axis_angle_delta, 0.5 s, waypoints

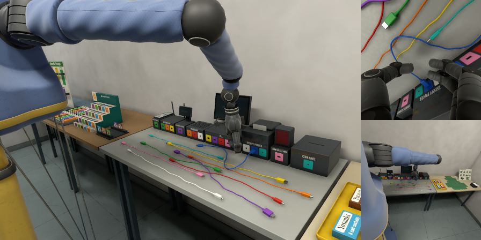R 615 -696 65, 7 -5 -100, 84 54 3, 31, tips 0 -27 159, 15 26 160, -15 26 160. Base. Camera -368 -1118 570, 77 56 -31, 57 -82 -9

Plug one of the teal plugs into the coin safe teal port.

position: -0.3 5.0 -1.4; rotation: -0.05 0.03 -1.00 35.8; thumb: 0.0 -0.1 0.0; index: 0.0 0.0 0.0; middle: 0.0 0.0 0.0
base: 0.0 0.0 0.0
